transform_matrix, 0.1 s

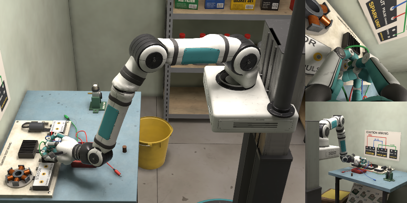R 770 108 73, 88 -41 -24, -39 -91 13, 9, tips 0 -5 137, -16 5 115, 7 14 134, -7 15 135, 20 8 90. Base. Camera 377 1340 1145, -1 -82 -57, -100 0 1
matrix: 0.274 -0.390 0.879 0.770 0.017 -0.912 -0.410 0.108 0.962 0.127 -0.243 0.073; gripper: 0.009; thumb: 0.000 -0.005 0.137; index: -0.016 0.005 0.115; middle: 0.007 0.014 0.134; ring: -0.007 0.015 0.135; little: 0.020 0.008 0.090
base: 0.000 0.000 0.000

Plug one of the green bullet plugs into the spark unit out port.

matrix: 0.274 -0.390 0.879 0.771 0.018 -0.912 -0.410 0.106 0.962 0.128 -0.243 0.071; gripper: 0.000; thumb: 0.000 0.010 0.122; index: -0.021 0.007 0.106; middle: 0.002 0.002 0.125; ring: -0.003 0.001 0.126; little: 0.020 0.007 0.094
